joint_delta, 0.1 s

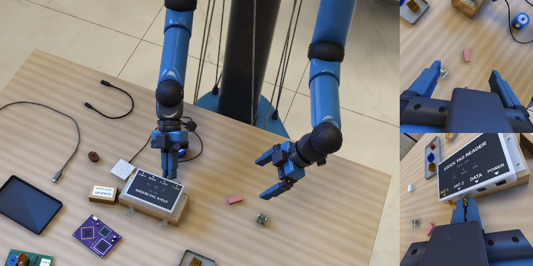R joints -7 -6 94 8 -37 25, 563 -137 59, 76 18 -63, -16 -88 -45, 8. L joints 3 15 89 34 -94 -73, 557 116 125, 15 -56 -82, -97 -25 -1, 94. Torso joints 749. Base. Camera 1398 35 1495, -57 -7 -82, -19 98 5

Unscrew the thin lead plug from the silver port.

R436521501291421588498 L500500500500500500500 B500500500
